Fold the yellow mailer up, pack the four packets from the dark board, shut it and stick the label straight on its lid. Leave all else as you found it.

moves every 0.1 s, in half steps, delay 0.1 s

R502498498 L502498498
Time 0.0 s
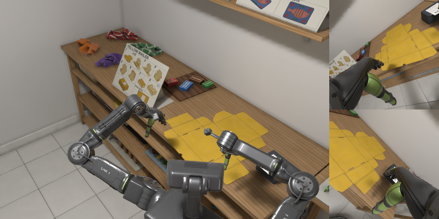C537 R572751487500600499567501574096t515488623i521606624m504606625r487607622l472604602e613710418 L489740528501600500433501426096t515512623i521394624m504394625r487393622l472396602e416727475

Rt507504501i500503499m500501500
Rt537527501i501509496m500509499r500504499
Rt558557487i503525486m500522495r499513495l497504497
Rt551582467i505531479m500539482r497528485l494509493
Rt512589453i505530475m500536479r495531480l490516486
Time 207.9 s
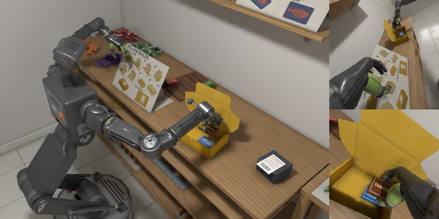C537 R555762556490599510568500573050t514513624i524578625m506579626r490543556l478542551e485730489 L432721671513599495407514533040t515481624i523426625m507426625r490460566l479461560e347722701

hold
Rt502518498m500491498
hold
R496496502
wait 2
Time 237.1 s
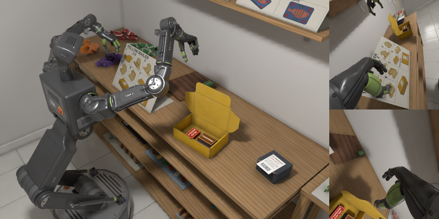C537 R533691617532592476559500581070t515504625i524589625m507589625r490540566l479539560e492695553 L418722687513599497404513524040t515481624i523426625m507426625r490460566l479461560e330722709

B516508571
B517509575
B518510578
B518509579
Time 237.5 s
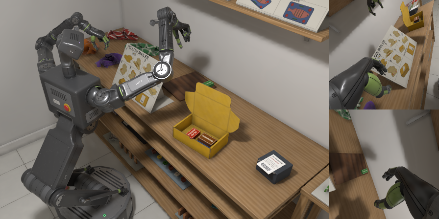C537 R525691657537592483541500591070t515504625i524589625m507589625r490540566l479539560e498695586 L398722702514599500401514504040t515481624i523426625m507426625r490460566l479461560e307722704

B518509577
B517509574
B516508570
B514507564
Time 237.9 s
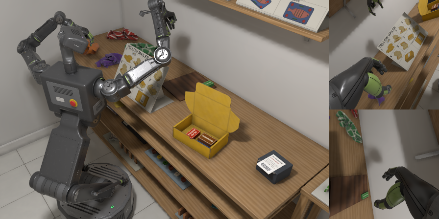C537 R506691698540592492519500598070t515504625i524589625m507589625r490540566l479539560e496695623 L372722712513599503403514480040t515481624i523426625m507426625r490460566l479461560e283722694

B513506557
B511506548
B509504538
B506503527
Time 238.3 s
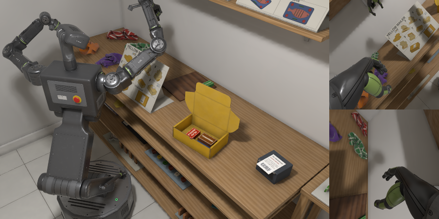C537 R486691726540591499501500600070t515504625i524590625m507589625r490540566l479539560e490695650 L352722716513599505408514464040t515481624i523426625m507426625r490460566l479461560e267722682

B503502515
hold
hold
hold
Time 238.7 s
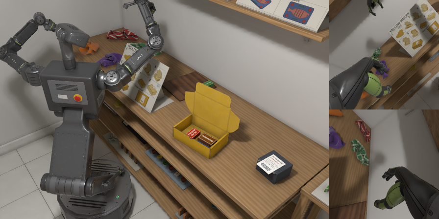C537 R479691733540591502496500600070t515504625i524589625m507589625r490540566l479539560e487695657 L345722716513599506410514459040t515481624i523426625m507426625r490460566l479461560e263722678

hold
hold
hold
hold
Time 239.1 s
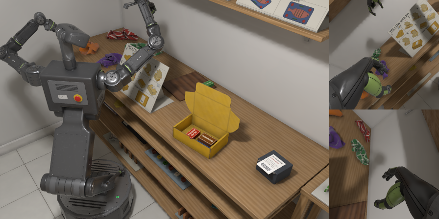C537 R479691733540592502496500600070t515504625i524589625m507589625r490540566l479539560e487695658 L346722716512599506410514459040t515481624i523426625m507426625r490460566l479461560e263722678

hold
R484496462501490498500
R478494431504480495500
R525498425505476494500
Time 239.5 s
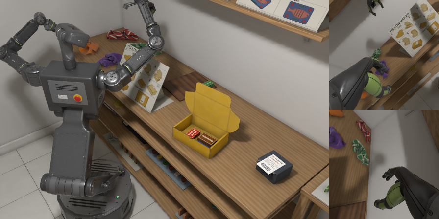C537 R477691731541591503493500600070t515504625i524590625m507589625r490540566l479539560e488696656 L346722717512599506410514459040t515481624i523426625m507426625r490460566l479461560e263722678

R583506436504474495500
R617518453501476496500
R628526469500482497500
R624532479500484497500e533534439
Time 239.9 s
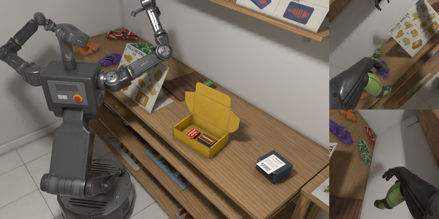C537 R491692718543589514475497597070t515504625i524590625m507589625r490540566l479539560e500703643 L346721716513599506410514459040t515481624i523426625m507426625r490460566l479461560e263722678

R620536481503486497500e528532446
R617542479503488497500
R616550480501488496500
R613558481501486496500
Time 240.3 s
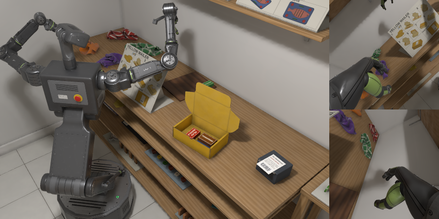C537 R518701714543588519465497594070t515504625i524590625m507589625r490540566l479539560e506711632 L346721716512599506410514459040t515481624i523426625m507426625r490460566l479461560e263722678

R609564480501486496500
R603570477501488496500
R595578474501490496500
R588586471501490496500
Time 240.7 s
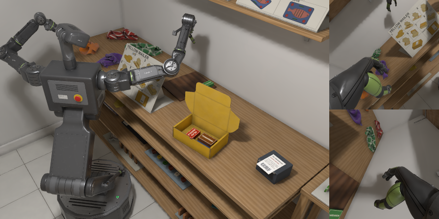C537 R542715710543587523456498590070t515504625i524590625m507589625r490540566l479539560e508717626 L346721716512599506410514459040t515481624i523426625m507426625r490460566l479461560e263722679

R581592470501488496500
R569600468501488496500
R556606465501490496500
R546610462501490496500
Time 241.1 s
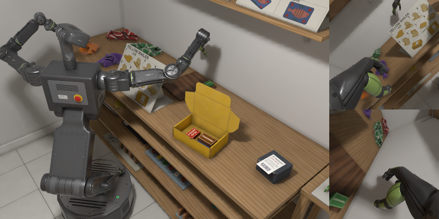C537 R561736704543586527448499586070t515504625i524590625m507589625r490540566l479539560e510723621 L346721716512599506410514459040t515481624i523426625m507426625r490460566l479461560e263722678

R535612459501490498500
R523604462501492498500
R514586467500494497500
R503548480
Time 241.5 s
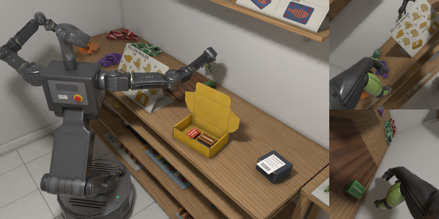C537 R569761696543585531443499582070t515504625i524590625m507589625r490540566l479539560e510728614 L346721716512599506410514459040t515481624i523426625m507426625r490460566l479461560e263722678

R499514492
hold
hold
hold
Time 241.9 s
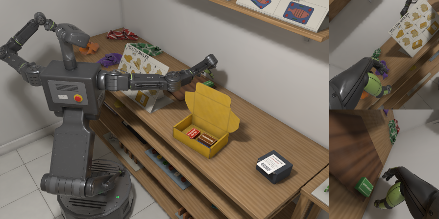C537 R570767693543585531441500581070t515504625i524590625m507589625r490540566l479539560e510729612 L346721716512599506410514459040t515481624i523426625m507426625r490460566l479461560e263722678

hold
hold
R496496499
hold
hold
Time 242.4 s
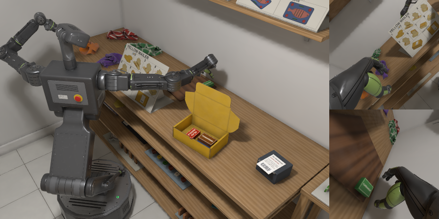C537 R570767694543585531441500581070t515504625i524590625m507589625r490540566l479539560e510729612 L346721716512599506410514459040t515481624i523426625m507426625r490460566l479461560e263722678

hold
R495526496t500501500i500499500m500499500
R495556493t500507500i500496500m500496500r500500498l500500498
R498568493t500502500i500499500m500498500r500500499l500500499
R498562496t500507500i500496500m500496500r500500498l500500498
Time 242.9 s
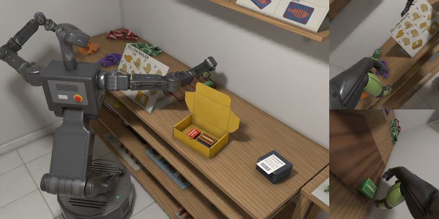C537 R569776693543585531441500581065t515507625i523587625m507587625r490540565l479539559e510730611 L346721716512599506410514459040t515481624i523426625m507426625r490460566l479461560e263722678

R497550497t500501500i500498500m500498500r500500501l500500501
R497534497501500498500t500507500i500495500m500496500r500500499l501500500
R496516499t500498500i501500500m500501500r500500501l500500501
Ri500501500r500500501
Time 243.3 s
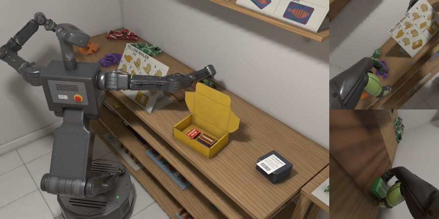C537 R569786692543585531442500581057t515512625i523584625m507584625r490540565l479539559e510732611 L346721716512599506410514459040t515481624i523426625m507426625r490460566l479461560e263722678

Rl500500501
Rt500505500i500494500m500494500
Rt500510500i500488500m500488500
Rt500511500i500488500m500488500
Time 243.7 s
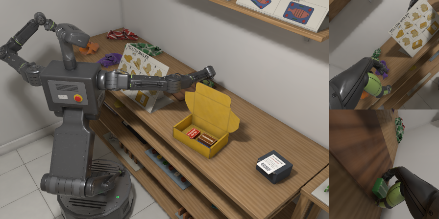C537 R569786692543585531441500581061t515509625i524584625m507585625r490540566l478539560e510732611 L346721716512599506410514459040t515481624i523426625m507426625r490460566l479461560e263722678

Rt500510500i500495500m500494500
Rt500499500m499500500
Rt500505499i500497499m500497499r500500499l500500499
R498498499t501511498i499493499m500493498r500500497l501500497
Rt501517496i499491498m500492497
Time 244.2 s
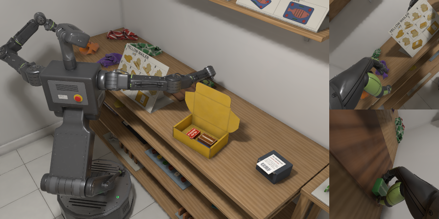C537 R569786692543585531442500581043t515517625i524575625m506575625r490540566l478539559e510732611 L346721716512599506410514459040t515481624i523426625m507426625r490460566l479461560e263722678

Rm500493498r500500497
R498496499t501518496i499490498m499491498r500500497l501500497
hold
Rr500500497
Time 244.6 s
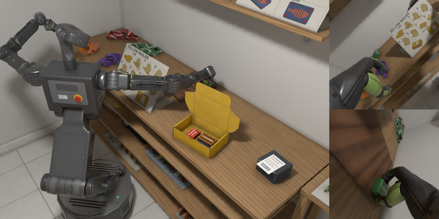C537 R569786692543585531442500581041t515518624i524574625m506574625r490540562l479539556e510732611 L346721716512599506410514459040t515481624i523426625m507426625r490460566l479461560e263722678

Rm500491498r500500497l500500498
R498494499
R498484499
R497470497r500501498l500501498
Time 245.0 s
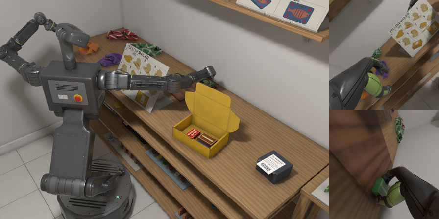C537 R569786692543585531441500581041t515518624i524574625m506574625r490540559l479539553e510732611 L346721716512599506410514459040t515481624i523426625m507426625r490460566l479461560e263722678

R497446497
R497424500
R494412511r500501499l500501499
R488406524
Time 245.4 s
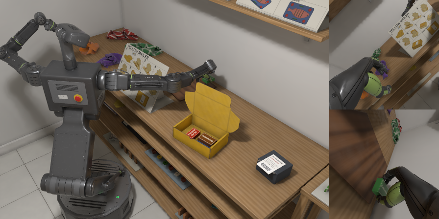C537 R569771694543585531441500581041t515518624i524574625m506574625r490541557l479540551e510729610 L346721716512599506410514459040t515481624i523426625m507426625r490460566l479461560e263722678

R480394535
R471384539r499501499l500501500
R460380537
R450380534e494470539
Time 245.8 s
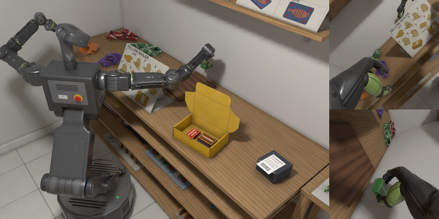C537 R565750701543585531441500581041t515518624i524574625m506574625r490542556l478541551e510728616 L346721716512599506410513459040t515481624i523426625m507426625r490460566l479461560e263722678

R439386531500500500500
R429390528500500500500
R419398524
R413404522
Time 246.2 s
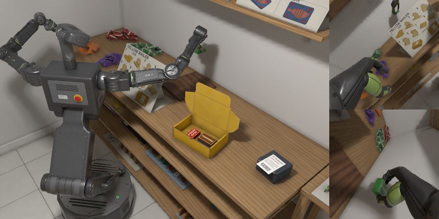C537 R551726708543585531441500581041t515518624i524574625m506574625r490542556l478542551e509722623 L346721716512599506410514459040t515481624i523426625m507426625r490460566l479461560e263722679

R404412520
R395418518
R389426516
R385434515e490474525
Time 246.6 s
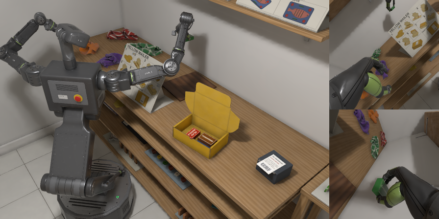C537 R530708712543585531441500581041t515518624i524574625m506574625r490542556l478542551e508717629 L346721716512599506410514459040t515481624i523426625m507426625r490460566l479461560e263722679

R382444516
R379448516
R377456519
R376462521t500517497r500501500
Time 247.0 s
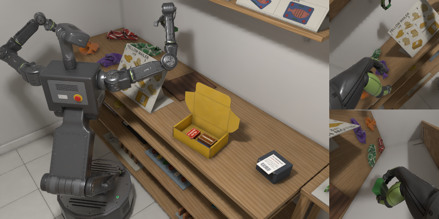C537 R505697716543585531441500581041t515518624i524574625m506574625r490542556l478542551e505712636 L346721716512599506410514459040t515481624i523426625m507426625r490460566l479461560e263721678

R375468525e470468550
R375472528e464462551
R376480533
R377484542
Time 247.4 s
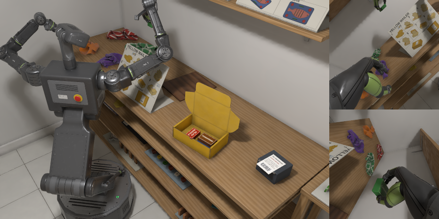C537 R478691723543585531441500581041t515518624i524573625m506574625r490543556l478542551e499705647 L346722716512599506410514459040t515481624i523426625m507426625r490460566l479461560e263722679

R382490554
R391496566
R404502582
R419506591
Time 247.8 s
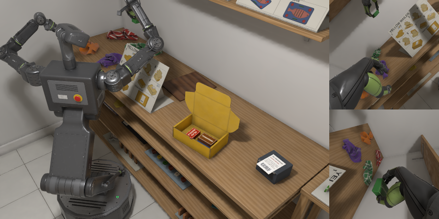C537 R453689736543585531441500581041t515518624i524573625m506574625r490543556l478542551e486699661 L346722717512599506410514459040t515481624i523426625m507426625r490460566l479461560e263722679

R443510593
R465508585
R486504550
R499500514
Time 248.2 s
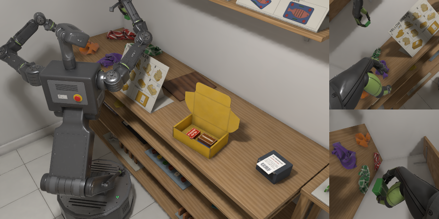C537 R441692755543585530441501581041t515518624i524573625m506574625r490543556l478542551e470696673 L345722717512599506410514459040t515481624i523426625m507426625r490460566l479461560e263722679

hold
hold
hold
hold
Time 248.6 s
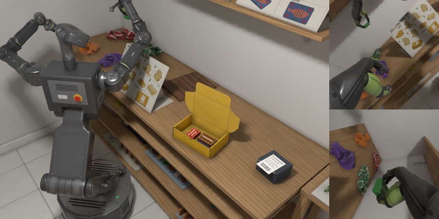C537 R441692756543585531441500581041t515518624i524573625m506574625r490543556l478542551e468696674 L346721716512599506410514459040t515481624i523426625m507426625r490460566l479461560e263722678

R504498498
R505498497
hold
hold
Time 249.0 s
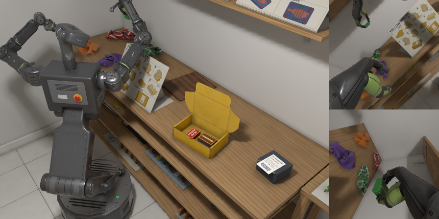C537 R441692756543585531441500581041t515518624i524573625m506574625r490543556l478542551e468696674 L345722717513599506410514459040t515481624i523426625m507426625r490460566l479461560e263722678

R503498497
hold
R503494497e501492498 L501494498
R501482496e500478497 L501482498e502484501
R501468496e498466499 L501468498e502472501
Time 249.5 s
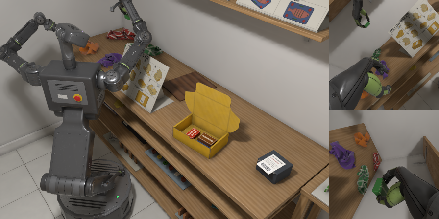C537 R442691756543585531441500581041t515518624i524573625m506574625r490543556l478542551e469696674 L345721717512599506410514459040t515481624i523426625m507426625r490460566l479461560e263721678

R500462497e499464502 L501464496e500466500
R501470498e499470502 L501470496e500470500
Re500488503
R503498497 L501496498
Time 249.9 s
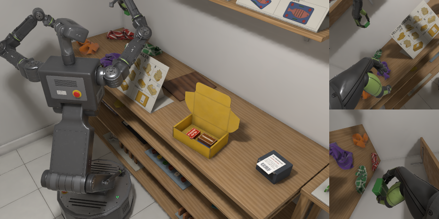C537 R442685756543585531441500581041t515518624i524573625m506574625r490543556l478542551e469688673 L345715716512599506410514459040t515481624i523426625m507426625r490460566l479461560e263714678

hold
hold
hold
hold
B496496497
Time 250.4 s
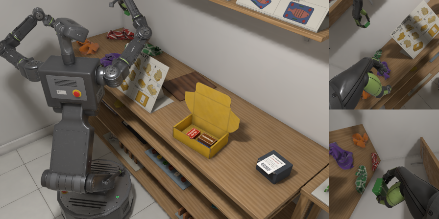C537 R442685756543585531441500581041t515518624i524573625m506574625r490543556l478542551e469688673 L345715717512599506410514459040t515481624i523426625m507426625r490460566l479461560e263714678

B489488492
B481479486
B474472481
B468465477
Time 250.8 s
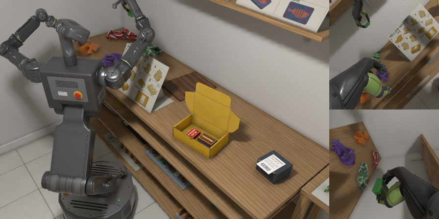C537 R451685748544585530444500583041t515518624i524573625m506574625r490543556l478542551e475688666 L353715712513599505409514462040t515481624i523426625m507426625r490460566l479461560e269714676

B463459473
R498498499 B459456470
B456454468
Rt502518497i499491499m500490497 B455452467
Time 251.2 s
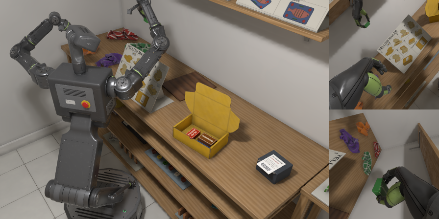C537 R482685717546585526452500588041t515518624i524573625m506574625r490543556l478542551e499688632 L381715690513599504405514471040t515481624i523426625m507426625r490460566l479461560e294714663

B455452467
B457454469
B460457471
B465462474
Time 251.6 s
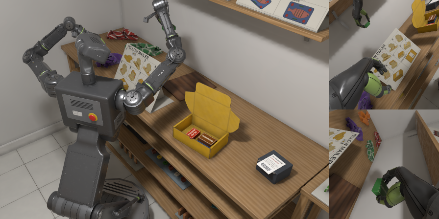C537 R506684688548585522459500591041t515518624i523573625m507573625r490543556l478542551e513688606 L404714670513599503403514479040t515481624i523426625m507426625r490460566l479461560e312714652

B471468478
B477475483
B484483489
B492492494
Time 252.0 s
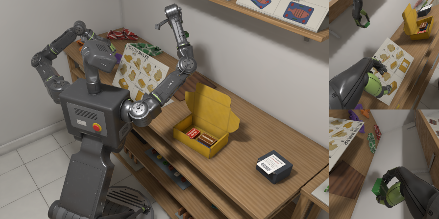C537 R522685666549585519465500594041t515518624i523573625m507573625r490543556l478542551e524688582 L419714654513599502402513485040t515481624i523426625m507426625r490460566l479461560e327714641

B497495497
B496490494
B491480489
B485469483
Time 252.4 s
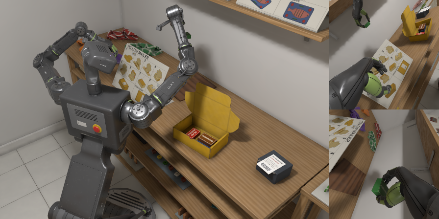C537 R525685663550585517467501594041t515518624i523573626m507573625r490543556l478542551e528688576 L421715653514599501402514486040t515481624i523426625m507426625r490460566l479461560e332714638

B480460478
B476453474
B473447471
B471444469
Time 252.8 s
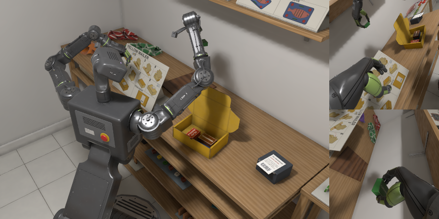C537 R548685637551585514473500596041t515518624i523573626m507573625r490543556l478542551e542689554 L444714634514599501401514494040t515481624i523426625m507426625r490460566l479461560e350714630

B470442467
B470442466
B471443467
B473446470
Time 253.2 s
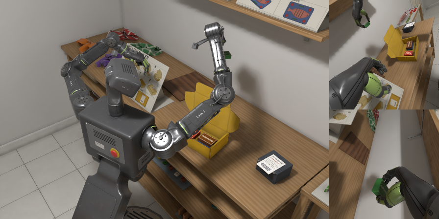C537 R573685602552585509483500599041t515518624i523573626m507573625r490543556l478542551e559688520 L470714609514599499401514503040t515481624i523426625m507426625r490460566l479461560e375714614

B476451473
B479458476
B483466481
B488475486
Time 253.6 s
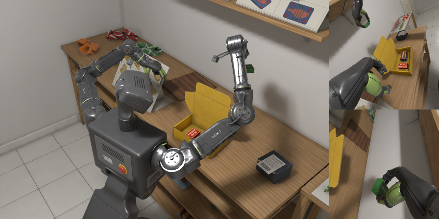C537 R593685571553585505491499600041t515518624i523573626m507573625r490543556l478542551e572688490 L490714587513599499402513511040t515481624i523426625m507426625r490460566l479461560e397714598

B493485492
hold
hold
hold
